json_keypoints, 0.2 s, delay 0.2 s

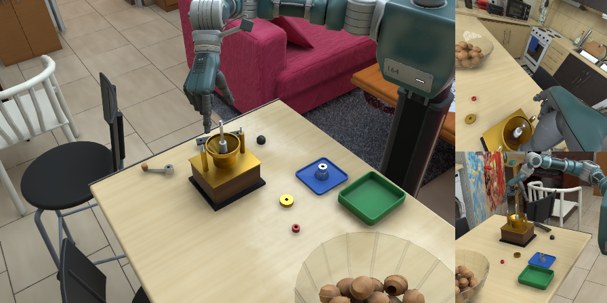R 569 -184 232, -11 24 -97, 93 38 -1, 71, tips 15 -12 123, 15 106 124, 6 43 74, -10 40 66, -21 39 60. Camera 1013 424 796, -45 -59 -67, -76 65 -7
{"arm": {"points": [581.4, -211.8, 347.5, 526.6, -200.7, 232.0, 610.8, -166.4, 231.1], "thumb": [15.0, -11.5, 123.2], "index": [14.9, 105.5, 123.7], "middle": [6.3, 43.3, 74.1], "ring": [-10.0, 40.2, 66.0], "little": [-21.2, 39.0, 59.6]}}

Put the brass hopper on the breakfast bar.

{"arm": {"points": [581.8, -211.5, 338.8, 526.3, -200.7, 223.3, 611.7, -165.9, 222.3], "thumb": [15.0, -12.7, 122.8], "index": [14.9, 105.9, 123.6], "middle": [6.2, 43.8, 74.8], "ring": [-10.1, 40.3, 65.6], "little": [-20.7, 39.1, 59.2]}}
